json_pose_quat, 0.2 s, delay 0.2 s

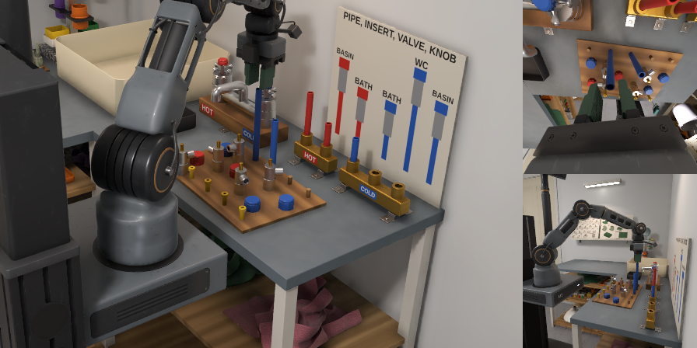R 526 261 969, 0 1 -100, 26 -97 -1, 28. Base. Camera -546 -1057 1667, 56 67 -48, 79 -62 5
{"arm": {"position": [0.526, 0.261, 0.969], "rotation": [0.005, -0.991, -0.132, 0.000], "gripper": 0.028}, "base": [0.000, 0.000, 0.000]}

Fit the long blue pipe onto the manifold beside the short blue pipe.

{"arm": {"position": [0.526, 0.261, 0.952]}}
